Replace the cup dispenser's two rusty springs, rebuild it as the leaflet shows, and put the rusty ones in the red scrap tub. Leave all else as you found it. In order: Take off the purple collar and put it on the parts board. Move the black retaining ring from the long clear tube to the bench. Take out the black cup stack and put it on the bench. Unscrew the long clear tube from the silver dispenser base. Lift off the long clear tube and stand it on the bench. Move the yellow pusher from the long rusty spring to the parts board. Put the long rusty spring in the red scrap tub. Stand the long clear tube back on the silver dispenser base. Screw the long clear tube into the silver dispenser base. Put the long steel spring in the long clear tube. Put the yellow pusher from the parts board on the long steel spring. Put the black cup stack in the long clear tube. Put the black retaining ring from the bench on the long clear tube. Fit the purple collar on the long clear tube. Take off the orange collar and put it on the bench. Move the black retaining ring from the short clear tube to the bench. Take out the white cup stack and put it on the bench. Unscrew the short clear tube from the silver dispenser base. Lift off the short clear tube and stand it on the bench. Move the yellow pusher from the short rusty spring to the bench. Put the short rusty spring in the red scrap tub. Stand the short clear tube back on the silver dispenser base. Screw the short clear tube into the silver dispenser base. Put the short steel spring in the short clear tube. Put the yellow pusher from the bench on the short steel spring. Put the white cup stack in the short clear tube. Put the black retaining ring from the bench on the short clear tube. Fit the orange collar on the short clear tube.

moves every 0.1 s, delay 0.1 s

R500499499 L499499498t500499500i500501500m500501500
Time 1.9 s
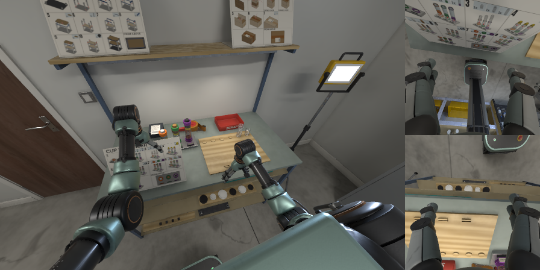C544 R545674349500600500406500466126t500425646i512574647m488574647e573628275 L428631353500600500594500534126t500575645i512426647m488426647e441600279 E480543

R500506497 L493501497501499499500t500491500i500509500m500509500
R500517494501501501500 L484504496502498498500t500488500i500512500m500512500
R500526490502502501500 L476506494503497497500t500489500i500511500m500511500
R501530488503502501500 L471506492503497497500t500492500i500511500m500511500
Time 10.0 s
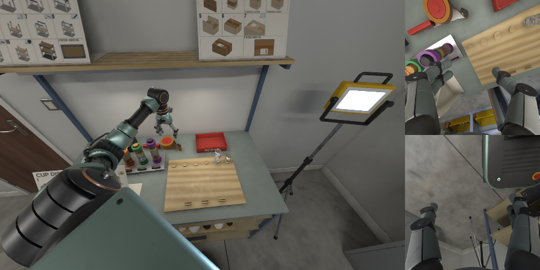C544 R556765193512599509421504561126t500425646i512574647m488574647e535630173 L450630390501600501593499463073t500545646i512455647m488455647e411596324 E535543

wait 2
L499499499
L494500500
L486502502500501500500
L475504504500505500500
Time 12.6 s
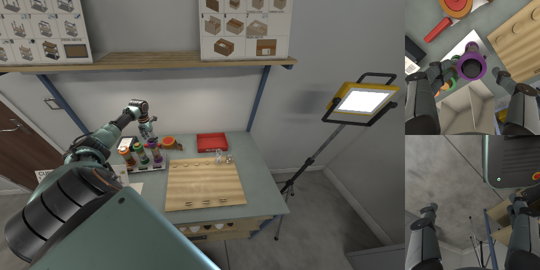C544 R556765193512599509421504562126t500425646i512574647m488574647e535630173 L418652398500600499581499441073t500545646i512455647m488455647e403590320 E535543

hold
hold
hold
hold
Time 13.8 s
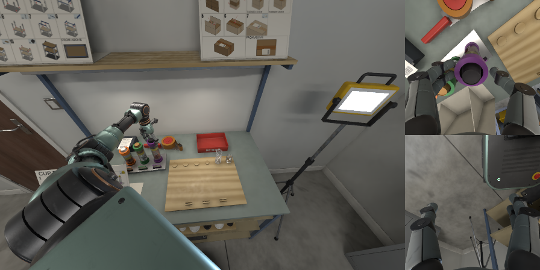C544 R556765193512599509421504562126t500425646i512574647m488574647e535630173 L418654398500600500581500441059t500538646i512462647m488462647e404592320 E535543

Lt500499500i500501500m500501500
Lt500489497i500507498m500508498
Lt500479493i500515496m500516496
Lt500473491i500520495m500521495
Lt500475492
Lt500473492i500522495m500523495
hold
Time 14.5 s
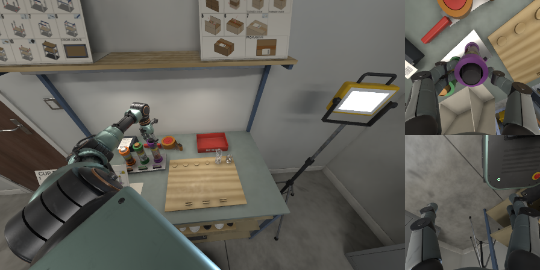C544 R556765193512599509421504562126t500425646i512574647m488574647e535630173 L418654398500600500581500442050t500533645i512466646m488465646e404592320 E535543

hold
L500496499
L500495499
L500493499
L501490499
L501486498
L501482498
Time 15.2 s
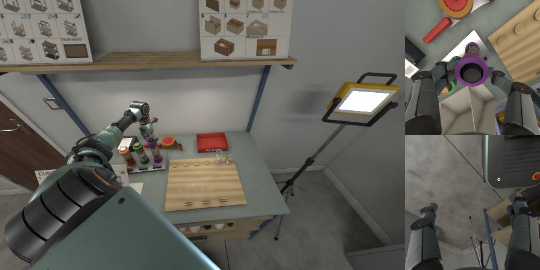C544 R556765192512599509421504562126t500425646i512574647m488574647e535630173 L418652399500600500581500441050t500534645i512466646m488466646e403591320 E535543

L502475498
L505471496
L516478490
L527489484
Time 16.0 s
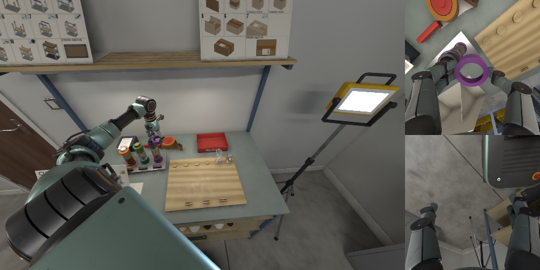C544 R556765193512599509421504562126t500425646i512574647m488574647e535630173 L433644390500600500581500441050t500533645i512466646m488466646e399588319 E535543

L539535477
L536536478
L534538479
L533541479
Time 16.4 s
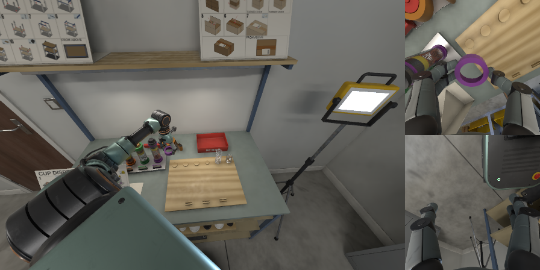C544 R556765193512599509421504562126t500425646i512574647m488574647e535630173 L449658381500600500581500442050t500533645i512466646m488466646e408604313 E535543

L531543481
L529544482
L527545483
L524546484
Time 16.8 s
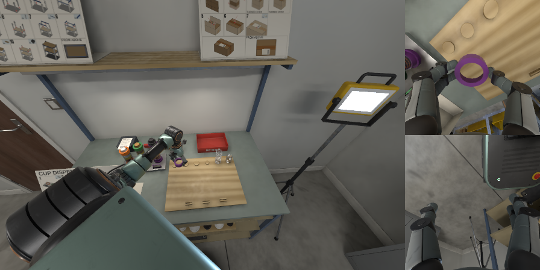C544 R556765193512599509421504562126t500425646i512574647m488574647e535630173 L463677373500600500581500442050t500533645i512466646m488466646e421619305 E535543

L520545487
L513539492
L507529496
L502519498
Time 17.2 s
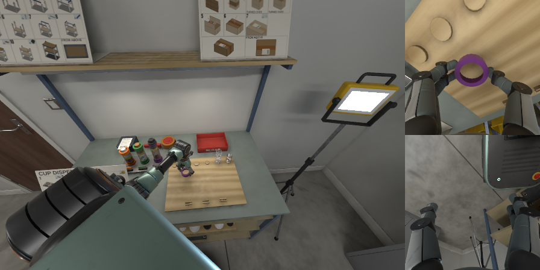C544 R556765193512599509421504562126t500425646i512574647m488574647e535630173 L471696368500600499581500441050t500533645i512466646m488466646e433626299 E535543

L500508499
hold
hold
hold
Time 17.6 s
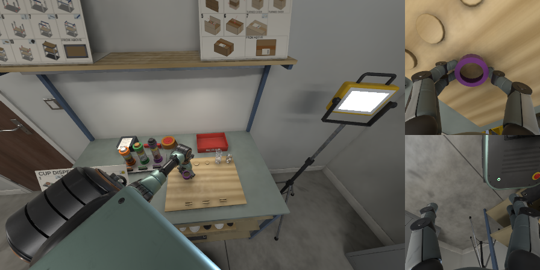C544 R556765193512599509421504562126t500425646i512574647m488574647e535630173 L472701368500600500581500441050t500533645i512466646m488466646e435627299 E535543

hold
hold
L499500499
hold
L499499499
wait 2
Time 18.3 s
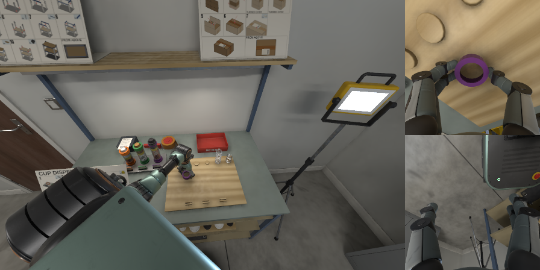C544 R556765193512599509421504562126t500425646i512574647m488574647e535630173 L471701368500600500581500441050t500534645i512466646m488466646e435627299 E535543

L500499500500501500500t500486497i500511498m500512498
L500499500500502500500t500499500i500501500m500501500
L500499499500503500500t500501500i500499500m500499500
L500498499t500502500i500497500m500497500
L500491499500501500500t500503500i500496500m500496500
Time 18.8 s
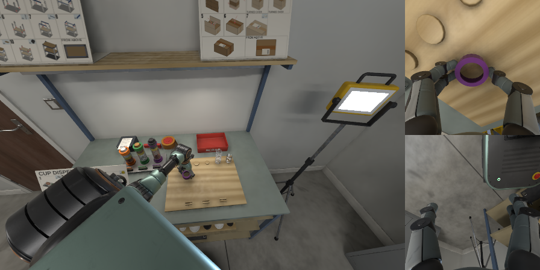C544 R556765193512599509421504562126t500425646i512574647m488574647e535630173 L471701368500600500580500439054t500536645i512465646m488464647e435627299 E535543

L499480500500501500500t500505500i500495500m500495500
L496468502i500497500m500497500
L492458504
L484450509500499500500
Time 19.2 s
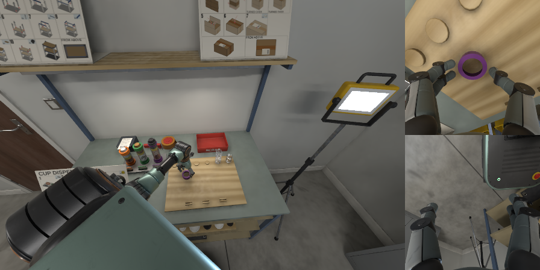C544 R556765193512599509421504562126t500425646i512574647m488574647e535630173 L471694368500600500579500438062t500540645i512461646m488460647e432626299 E535543

L477447513
L472448516
L469450518
L466451520500499500500
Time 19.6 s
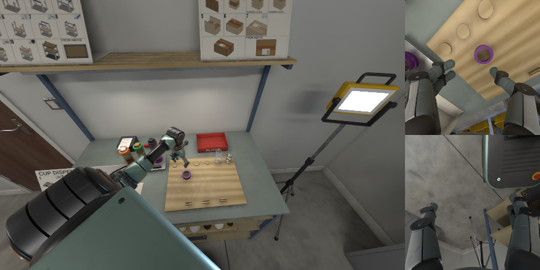C544 R556765193512599509421504562126t500425646i512574647m488574647e535630173 L462673374500600500579500439064t500541645i512461646m488460647e419617307 E535543

L464454520
L461457521500499500500
L459461522500499500500
L455465525
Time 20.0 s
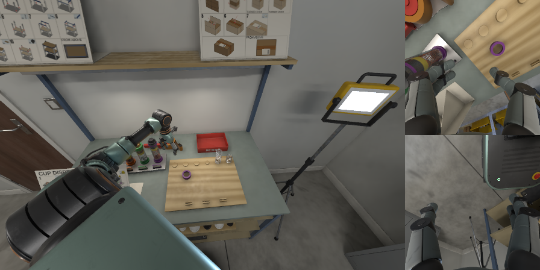C544 R556765193512599509421504562126t500425646i512574647m488574647e535630173 L447653383500600500580500440064t500541645i512461646m488460647e405600315 E535543

L454471524500499500500
L454478524
L458486521500499500500
L468493515
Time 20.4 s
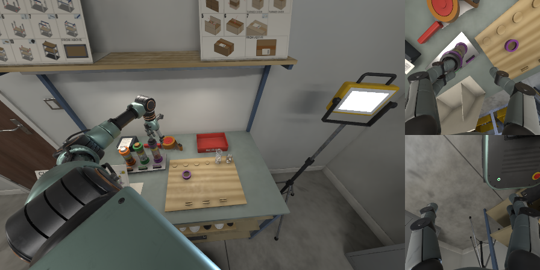C544 R556765193512599509421504562126t500425646i512574647m488574647e535630173 L427641394500600500581500441064t500541645i512461646m488460647e399586320 E535543

L480498509
L491499503
L498499500
hold
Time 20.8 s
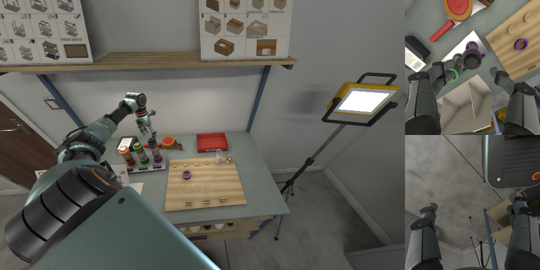C544 R556765193512599509421504562126t500425646i512574647m488574647e535630173 L418640399501600500581499442064t500541645i512461646m488460647e400584321 E535543

hold
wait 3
L501499498
hold
L501498498
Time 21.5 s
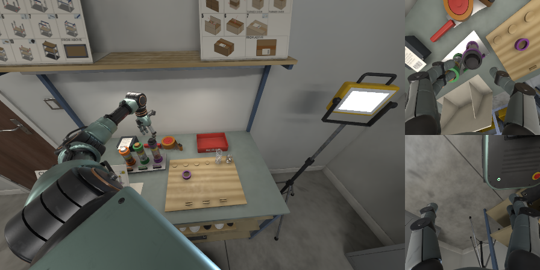C544 R556765193512599509421504562126t500425646i512574647m488574647e535630173 L418640399500600500581500441064t500541645i512461646m488460647e400584321 E535543

hold
hold
L500506499
L500514499
L501522498
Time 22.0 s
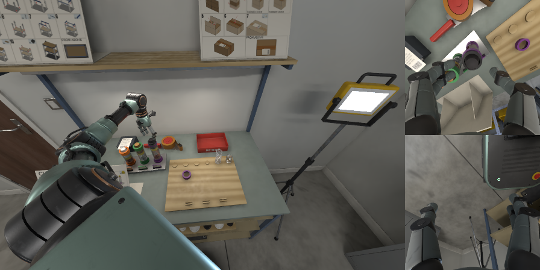C544 R556765193512599509421504562126t500425646i512574647m488574647e535630173 L418642399500600500581500441064t500541645i512461646m488460647e400585321 E535543

L501526498
L500523498
L500515499
L500507499
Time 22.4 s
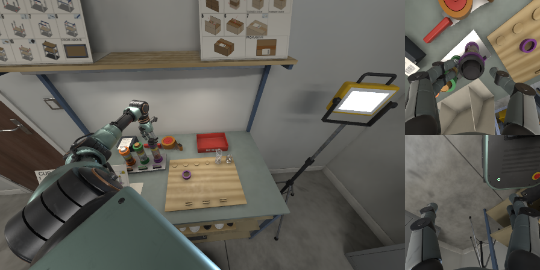C544 R556765193512599509421504562126t500425646i512574647m488574647e535630173 L418652398500600500581500441064t500541645i512461646m488460647e402590320 E535543

hold
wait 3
Lt500496500i500504500m500504500
Lt500488500i500512500m500512500
Lt500488500m500512500
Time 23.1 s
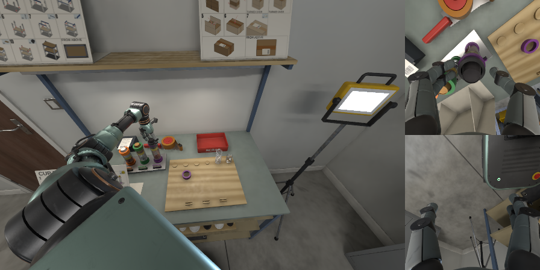C544 R556765193512599509421504562126t500425646i512574647m488574647e535630173 L418653399500600500581500441062t500540645i512461646m488460647e403591320 E535543

Lt500488500i500512500m500512500
Lt500499500i500501500m500501500
Lt500494498i500503499m500504499
Lt500488497i500507498m500508498
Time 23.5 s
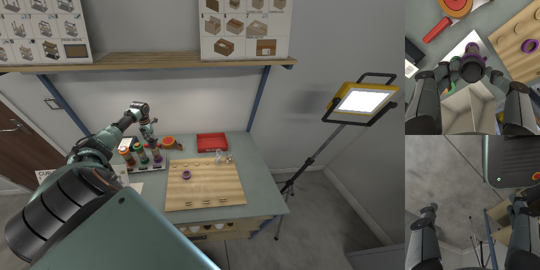C544 R556765193512599509421504562126t500425646i512574647m488574647e535630173 L418653399500600500581500441045t500532646i512470647m488469647e403591320 E535543

Lt500486496i500510498m500510498
Lt500485496i500512497m500512497
hold
hold
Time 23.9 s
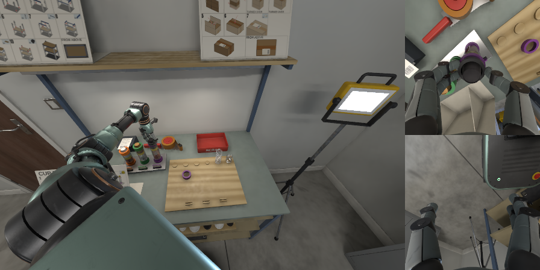C544 R556765193512599509421504562126t500425646i512574647m488574647e535630173 L418653399500600500581500441043t500530645i512470646m488470647e403591320 E535543

L501491499
L501481499
L502472498
L504470495
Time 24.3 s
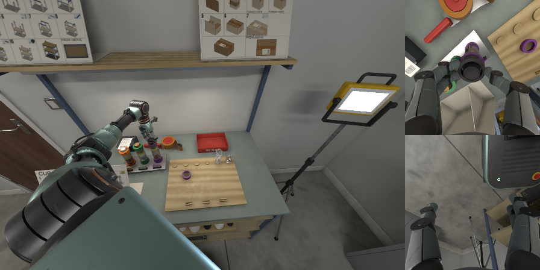C544 R556765193512599509421504562126t500425646i512574647m488574647e535630173 L418650399500600500581500441043t500530645i512470646m488470647e402590320 E535543

L513477489
L522489481
L529504472
L531517464
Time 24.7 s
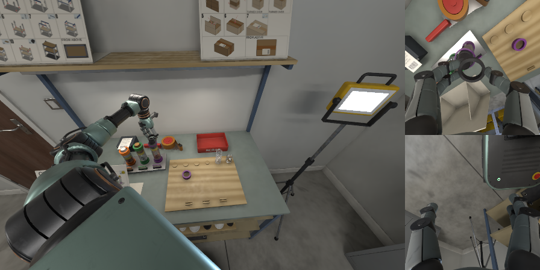C544 R556765193512599509421504562126t500425646i512574647m488574647e535630173 L423641395500600500581500441043t500530645i512470646m488470646e397583319 E535543

L527527459
L522534457
L515538457
L509539459
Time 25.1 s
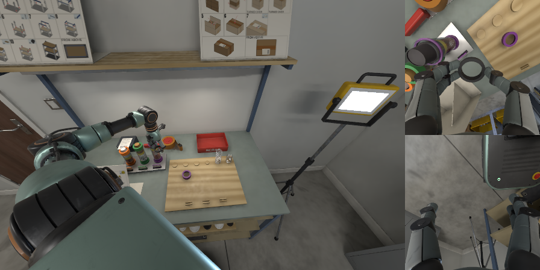C544 R556765193512599509421504562126t500425646i512574647m488574647e535630173 L434652379499600500581501441043t500530645i512470646m488470646e390578314 E535543

L504541460
L499542462
L495544461
L491544463
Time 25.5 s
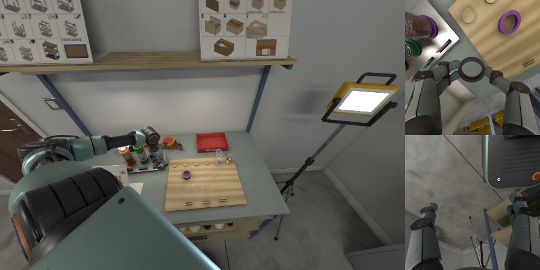C544 R556765193512599509421504562126t500425646i512574647m488574647e535630173 L436670362500600500581500442043t500530645i512470646m488470646e386580308 E535543

L488545466
L486546469
L488543476
L491539483
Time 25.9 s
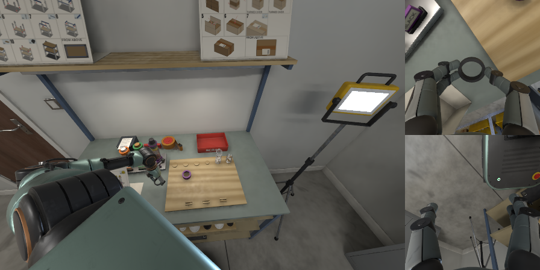C544 R556765193512599509421504562126t500425646i512574647m488574647e535630173 L431690348500600500581500442043t500530645i512470646m488470646e386592296 E535543

L495530491
R501500500 L498520496
L501509500
L501502500
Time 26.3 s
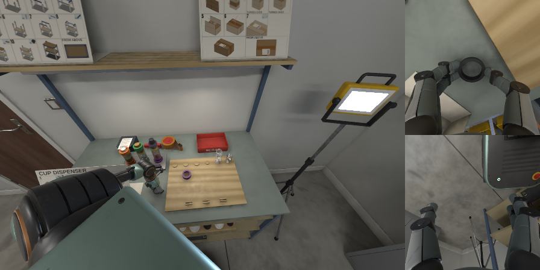C544 R556765193512599509421504562126t500425646i512574647m488574647e535630173 L428703343500600500581500442043t500530645i512470646m488470646e390604287 E535543

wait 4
L500499500
hold
hold
L501499500
